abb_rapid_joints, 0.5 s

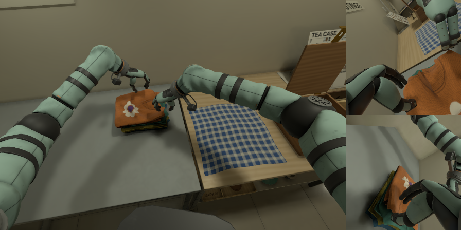R joints 80 21 -72 70 108 -55 -25, 517 107 128, 17 5 -98, -7 100 4, 31, tips 13 18 104, 18 61 105, 4 61 106. L joints 53 41 -25 72 95 -84 -5, 611 229 141, 0 0 -100, -66 75 0, 35, tips 13 -16 104, 18 -63 105, 4 -63 105. Torso joints 275. Base. Head 8 46. Camera 121 12 597, 62 10 -78, 14 -99 -1
T_ROB_R: MoveAbsJ [80.2,21.0,-72.2,69.9,107.7,-54.8,-25.4], vmax, fine, tool0;
T_ROB_R: g_MoveTo 31.2;
T_ROB_R: Set_thumb [12.6,17.7,104.5];
T_ROB_R: Set_index [17.7,61.4,105.4];
T_ROB_R: Set_middle [3.6,61.5,105.5];
T_ROB_L: MoveAbsJ [52.9,41.5,-25.3,71.5,95.4,-83.9,-4.6], vmax, fine, tool0;
T_ROB_L: g_MoveTo 34.9;
T_ROB_L: Set_thumb [12.9,-15.7,104.3];
T_ROB_L: Set_index [17.7,-63.2,105.0];
T_ROB_L: Set_middle [3.7,-63.2,105.1];
Set_torso [275.0];
Set_base [0.0,0.0,0.0];
Set_head [8.0,46.0];

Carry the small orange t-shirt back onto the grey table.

T_ROB_R: MoveAbsJ [76.7,15.9,-67.6,60.8,112.2,-55.2,-38.7], vmax, fine, tool0;
T_ROB_R: g_MoveTo 36.4;
T_ROB_R: Set_thumb [12.6,14.7,104.5];
T_ROB_R: Set_index [17.7,63.4,105.4];
T_ROB_R: Set_middle [3.6,64.5,105.5];
T_ROB_L: MoveAbsJ [55.7,35.8,-26.4,63.8,92.6,-80.2,-10.0], vmax, fine, tool0;
T_ROB_L: g_MoveTo 35.4;
T_ROB_L: Set_thumb [13.1,-15.9,104.3];
T_ROB_L: Set_index [17.6,-63.4,105.0];
T_ROB_L: Set_middle [3.7,-63.4,105.1];
Set_head [7.9,46.0];
